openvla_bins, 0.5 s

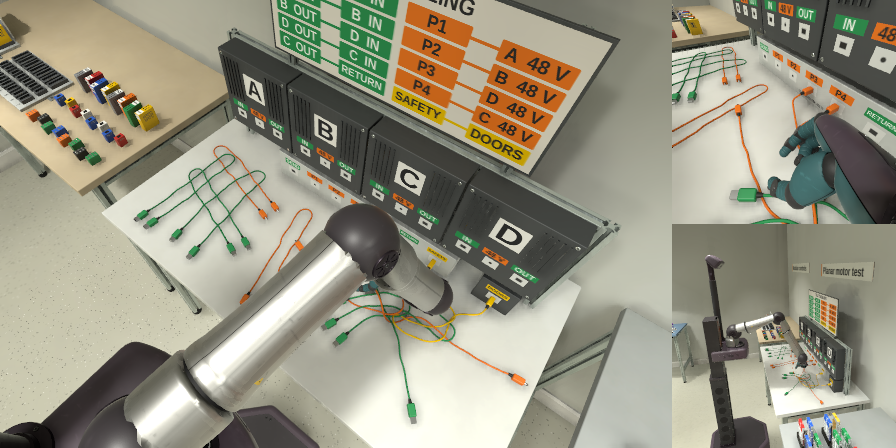R 58 137 984, -60 45 66, -1 -83 56, 16, tips 15 25 124, 15 69 125, 6 43 74, -10 40 66, -21 39 60. Base. Camera 1760, 3 -56 -83

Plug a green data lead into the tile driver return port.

121 144 131 129 99 87 42 128 128 128 128 128 128 128 128 128 128 128 128 128 128 128 128 128 128
